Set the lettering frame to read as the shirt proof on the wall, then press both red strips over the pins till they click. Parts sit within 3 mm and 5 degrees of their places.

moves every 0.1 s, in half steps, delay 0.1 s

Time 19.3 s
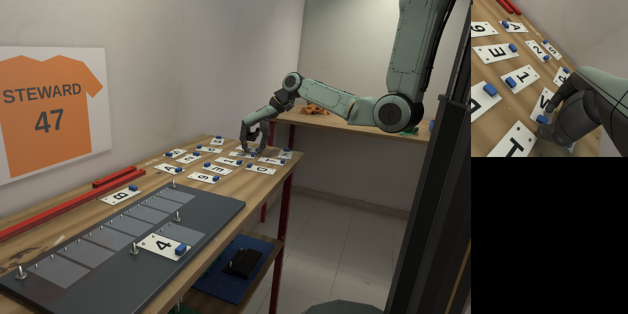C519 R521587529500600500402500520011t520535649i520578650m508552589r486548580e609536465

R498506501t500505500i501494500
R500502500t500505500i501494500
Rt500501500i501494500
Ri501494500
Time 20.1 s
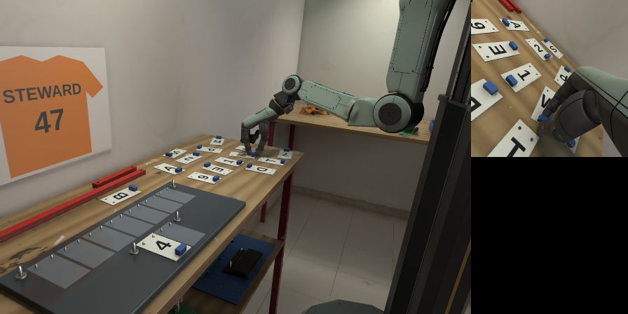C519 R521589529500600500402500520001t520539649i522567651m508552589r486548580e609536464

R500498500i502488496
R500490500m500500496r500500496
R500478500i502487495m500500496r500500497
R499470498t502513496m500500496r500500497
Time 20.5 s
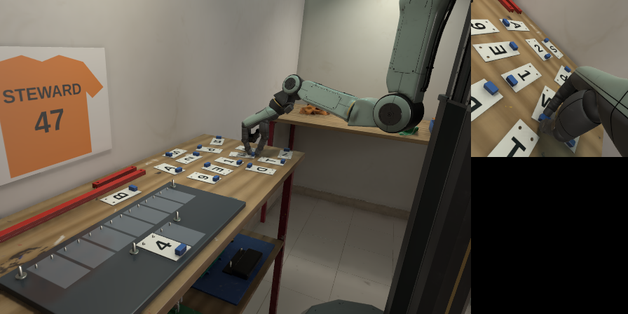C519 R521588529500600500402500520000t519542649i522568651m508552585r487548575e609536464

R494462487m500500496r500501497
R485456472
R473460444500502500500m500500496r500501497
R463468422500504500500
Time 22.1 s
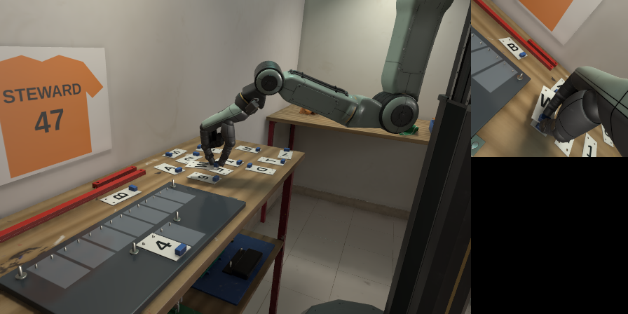C519 R490576463500600501405500532000t519542648i522568650m508554576r487551567e604536465

R445500381500506500500
R445498381498506501500
R445498381498506501500
R445500381498506501500
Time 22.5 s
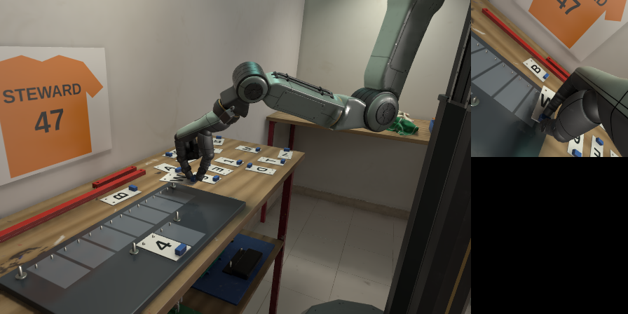C519 R476576433500600501407500537000t519542648i522568650m508554576r487551567e583532455

R443500382498506501500
R446498388498506501500
R453498398498504501500
R463504419498502501500
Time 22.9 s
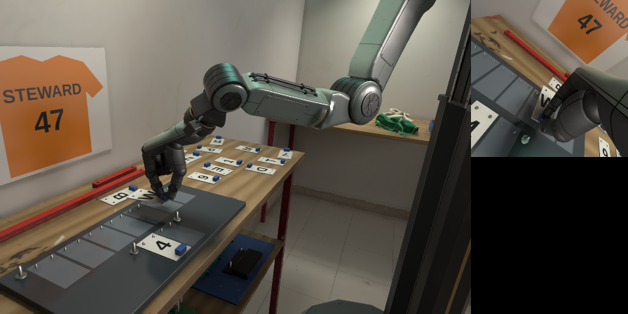C519 R466576411500600501409500541000t519542648i522568650m508554576r487551567e570526444

R476518449498502501500
R487526475
R495524491
R498516501
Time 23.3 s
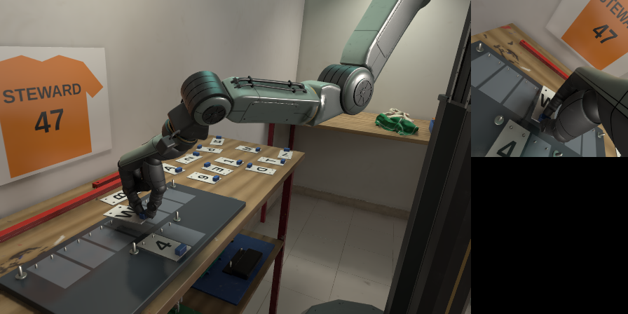C519 R460579398500600501410500543000t519542648i522568650m508554576r487551567e561519435

hold
R501502502
hold
hold
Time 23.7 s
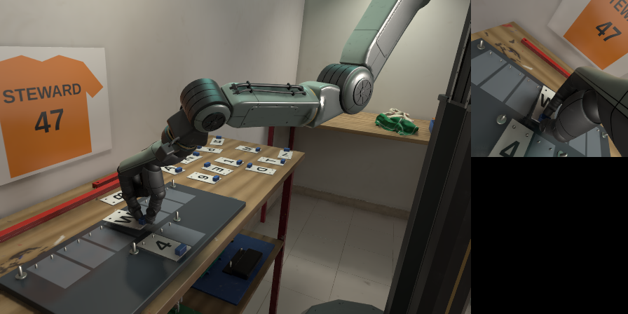C519 R460581398500600500410500543000t519542648i522568650m508554576r487551567e561519435

Rt503512496r499499503
hold
hold
Rr500499502
hold
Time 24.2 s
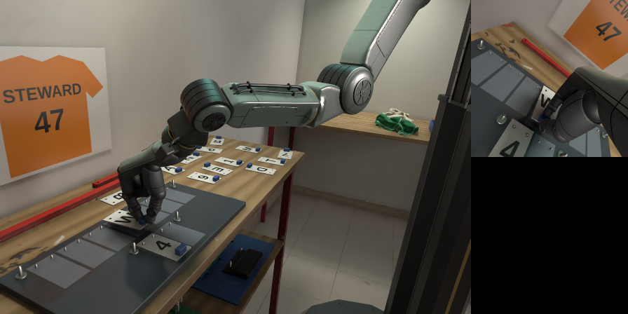C519 R460582398500600500410500543000t519542648i522567650m508554576r486549571e561519435

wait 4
R498500501500508500500
R497500502500514500500
R498502501500510500500
R500504500
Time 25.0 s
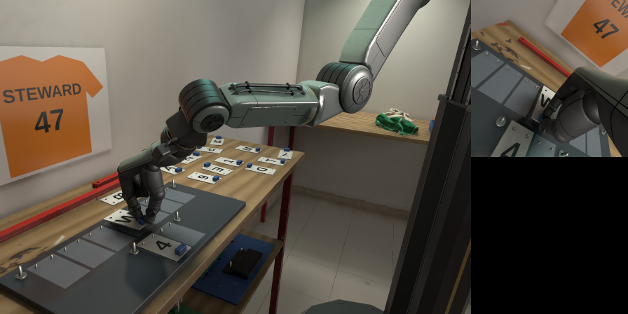C519 R459582398499600500412500548000t519542648i522567650m508554576r486549571e560518434

R500508500
R500512500
R501514502
R500514500
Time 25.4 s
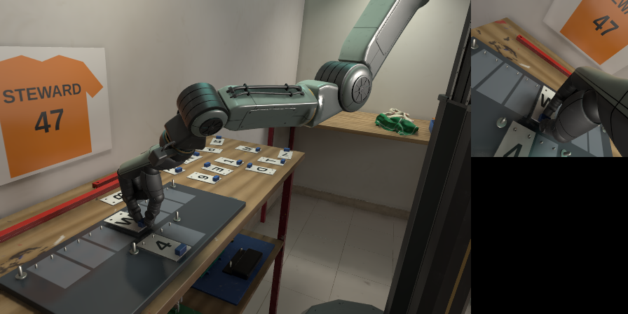C519 R459583398500600500413500549000t519542648i522567650m508554576r486549571e560518434

hold
R500502500
hold
hold
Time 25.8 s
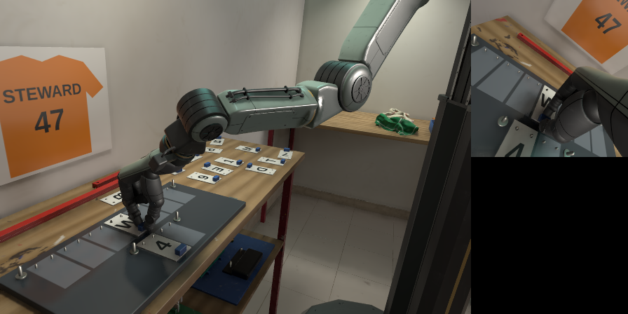C519 R459585398499600500413499549000t519542648i522567650m508554576r486549571e559518434

Rt501506498i501494498r500499500
Rt501500500i500500501r500499500
Rt500499500i500501500r500501500
Rr500501500
Rt500499500i500501499
Ri500501500
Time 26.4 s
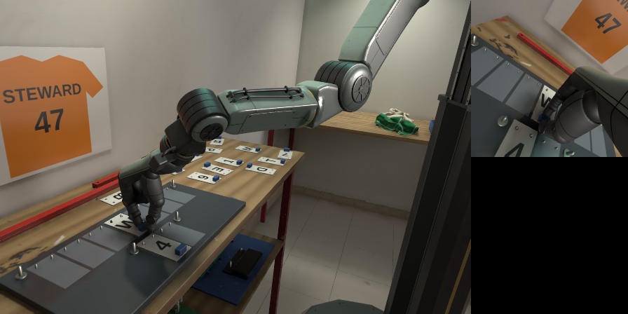C519 R459585398499600500413499549003t519540649i522569650m508554576r486550571e559518434

Rt500495500i499506500m500500501
Rt500492500i498512500m500500502r500499504
Rt500491500i498516499m500498508r501499506
Rt500495500i498514499m500499505r501499506
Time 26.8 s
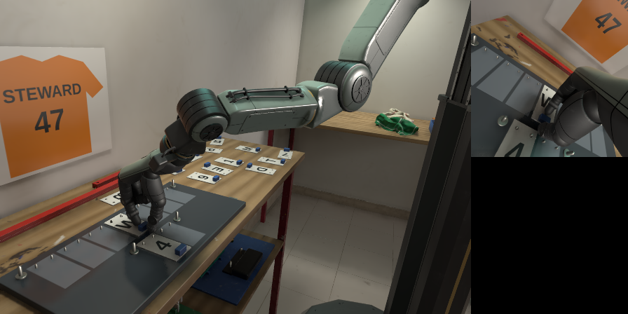C519 R459585398500600500413500549013t519534649i521577650m508554577r486549574e559518434

Ri499506500m500499508r500500504
Ri500498501m500500506
Rm500500507
R500498500m500500503r500500501
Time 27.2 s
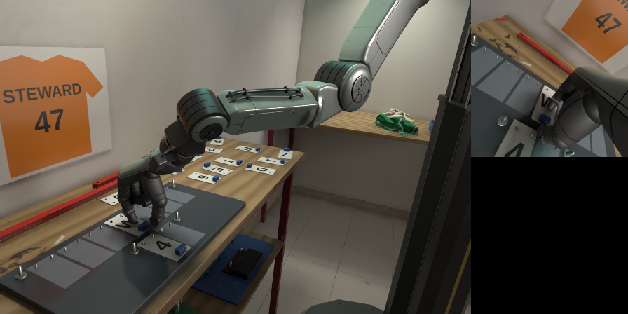C519 R459585398500600500413500549019t519530649i520585650m508552587r486549579e559518434

R500494500i500497500m499500502
R500488500
R500480500i500499500
R500472500
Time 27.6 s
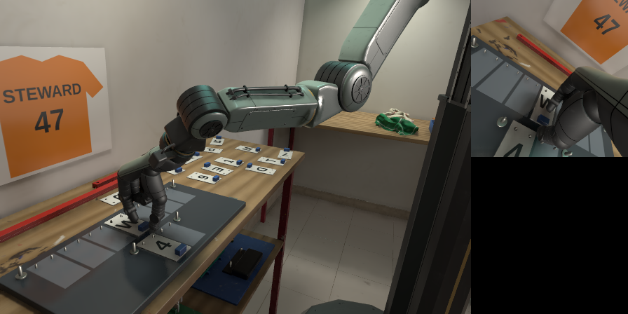C519 R459583398500600500413500549018t519530649i520582650m508552589r486549580e560518434

R502466508
R501464521
R502474546501502497500
R503488575
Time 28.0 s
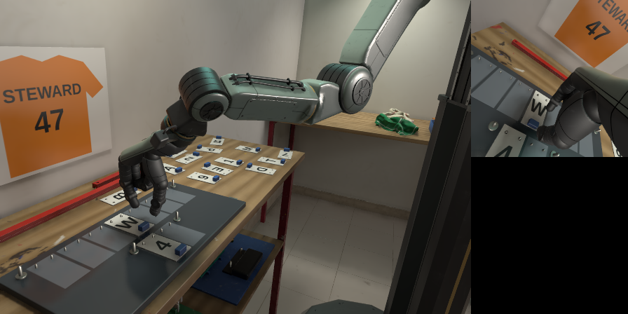C519 R459576401500600500413500549018t519530649i520582650m508552589r486549580e561519435

R504498600500504500500
R504500619
R506500630500504500500
R507500631
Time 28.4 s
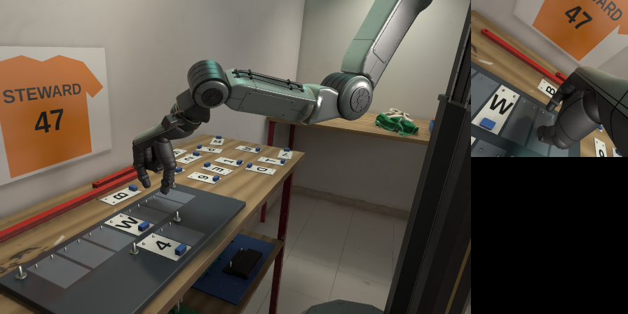C519 R460575424500600500414500551018t519530649i520582650m508552589r486549580e566525446

R506500630502504499500
R505500628502504499500
R505500628500504500500
R506500630501504502500
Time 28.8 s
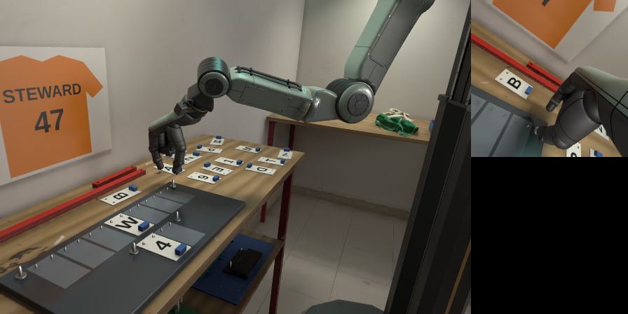C519 R461575453501600499415501553018t519530649i520582650m508552589r486549580e572529457

R506504622503504501500
R505512609
R504524584
R502536555501502502500
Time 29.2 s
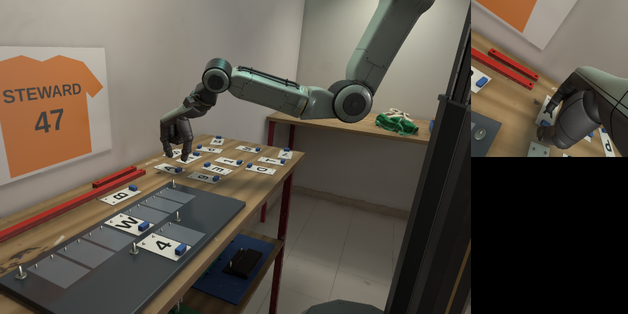C519 R462577479501600500416501555018t519530649i520582650m508552589r486549580e575530465

R500536528
R501528509
R501516502502502499500
hold
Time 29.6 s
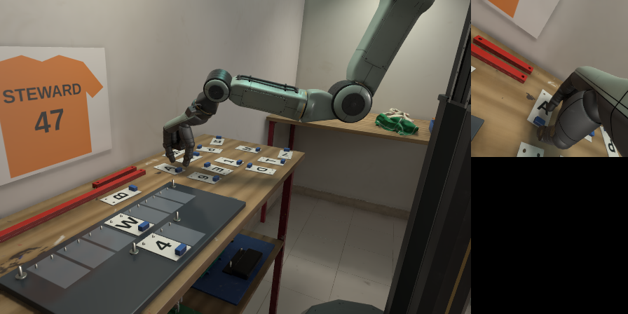C519 R463584484500600500417500556018t519530649i520582650m508552589r486549580e576531467

hold
hold
hold
R500508500t500503500i500495500
R500516500498498501500t501505500i501494500
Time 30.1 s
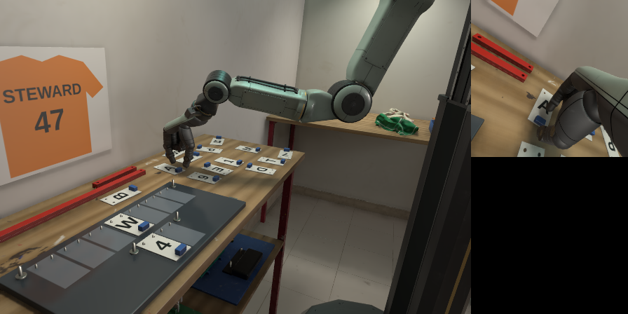C519 R463584484501600500417500556018t519530649i520582650m508552589r486549580e576531467

R500520500i501493500
R500518500t500505500i501494500
R500512500t500504500i501494500
R500506500t500504500i501494500
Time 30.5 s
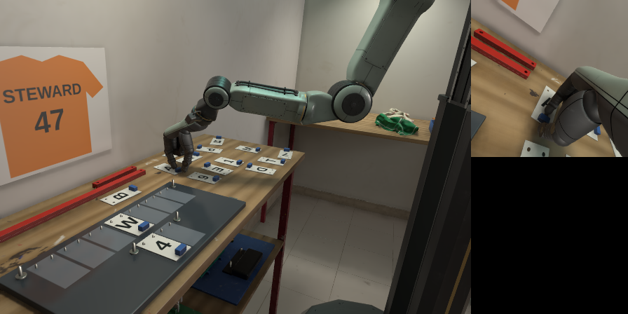C519 R463588484500600499417501555008t520536649i521574651m507552589r486549580e576531467

Rt500504500i501494500
Rt499504500i500494500
Rt499505500i500494500
R500504500t500503499i500496498
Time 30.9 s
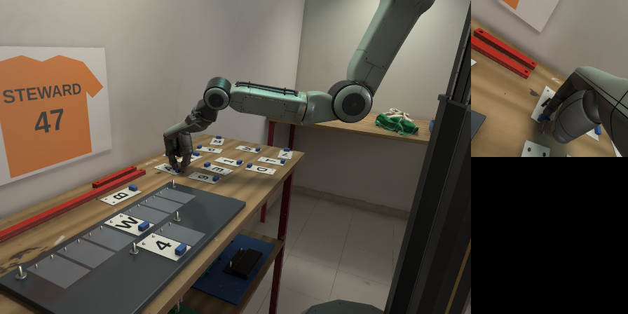C519 R463589484500600500417500555001t519540649i522568651m507552589r486549580e576531467

Rt501507498i501492497m501500498r500500498
Rt501512496i502488495m501500496r500500496
R502502499t501513496i502487495
R502498499t501514496i502486495m500500496r500500496
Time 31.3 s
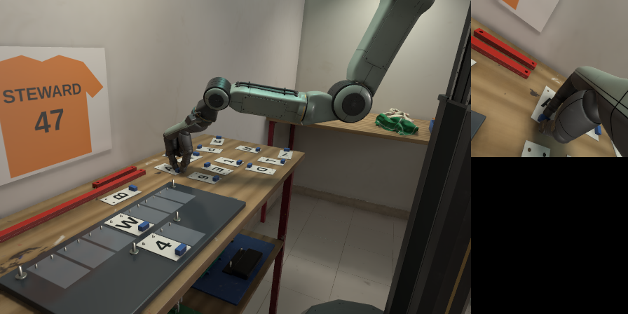C519 R463589484500600500417500555000t519541649i522567650m508552587r486549577e576531467

R500490500m500500496r500500497
R498478501m500500496r500500497
R499468498t502513496m500500496r500501497
R501460486
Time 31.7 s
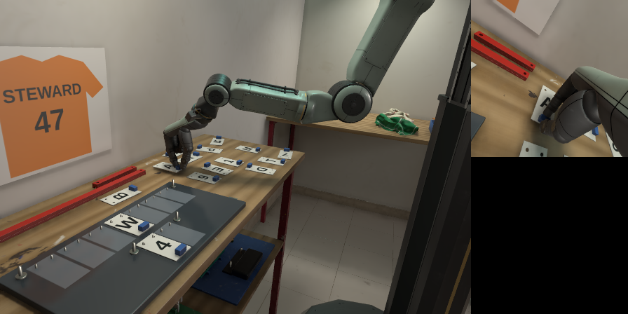C519 R463586484500600500417500555000t518541648i522567650m508552582r486549573e576531467

R502458468502498499500t503513496m500500496r500501497
R502462438502496499500
R501468408500496500500m500501497r500501497
R503482384500494500500
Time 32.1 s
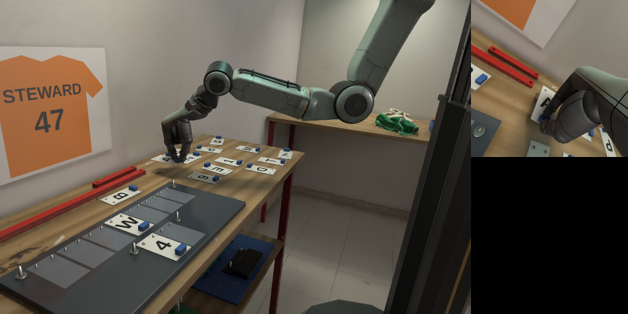C519 R463577474500600500416500554000t519541648i522567650m508553578r486550570e576531465

R504494371500492500500
R504500367500492500500
R503500365499492498500
R503502365499492498500
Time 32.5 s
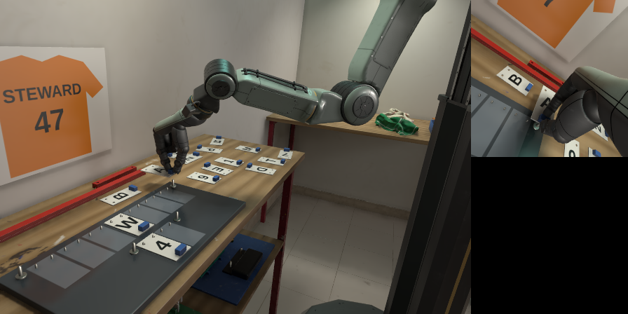C519 R464576446500600501413499549000t519541648i522567650m508554576r486551568e575530458

R503500370498492501500
R503500381498494501500
R504502397497494499500
R502512429
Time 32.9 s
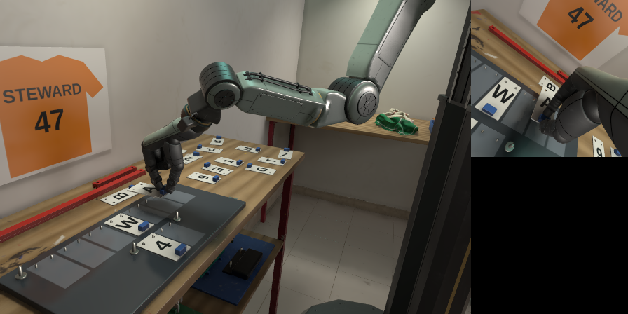C519 R465576418500600501411499545000t519541648i522567650m508554576r486551568e571527448

R500524458
R501526483
R501518497500498500500
R500510500
